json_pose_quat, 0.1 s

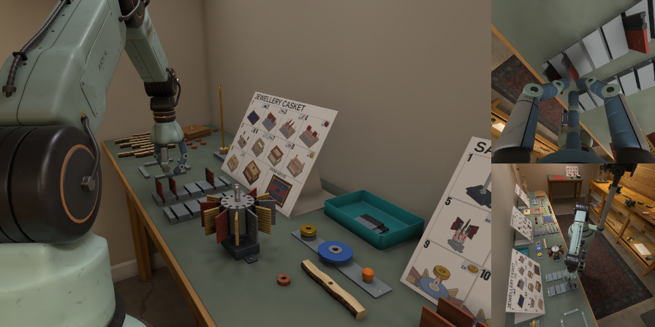R 587 52 92, 0 0 -100, -46 -89 0, 14, tips 0 -15 147, 13 7 146, -12 8 147. Base. Camera -334 -258 455, 93 9 -34, 9 -100 -3
{"arm": {"position": [0.587, 0.052, 0.092], "rotation": [0.001, -0.972, 0.234, 0.001], "gripper": 0.014, "thumb": [0.000, -0.015, 0.147], "index": [0.013, 0.007, 0.146], "middle": [-0.012, 0.008, 0.147]}, "base": [0.000, 0.000, 0.000]}

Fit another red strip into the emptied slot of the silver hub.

{"arm": {"position": [0.586, 0.050, 0.086], "rotation": [0.001, -0.974, 0.228, 0.001], "index": [0.013, 0.008, 0.146], "middle": [-0.013, 0.008, 0.147]}}
